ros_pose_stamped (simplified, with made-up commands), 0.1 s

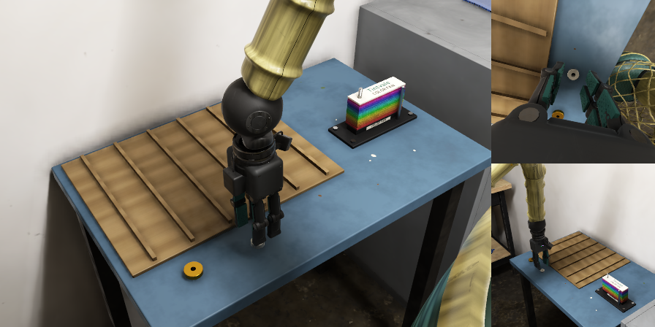R 592 -276 832, -1 0 -100, -98 21 1, 40. Base. Camera 133 187 1500, 55 -53 -64, -71 -70 -3
pose: {position: {x: 0.5921, y: -0.2763, z: 0.8322}, orientation: {x: 0.629, y: -0.778, z: -0.002, w: 0.005}}
gripper: {position: 0.0403}
base: {forward: 0.0000, left: 0.0000, turn_left: 0.000}

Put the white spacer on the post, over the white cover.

pose: {position: {x: 0.5914, y: -0.2737, z: 0.8210}, orientation: {x: 0.629, y: -0.778, z: -0.003, w: 0.002}}
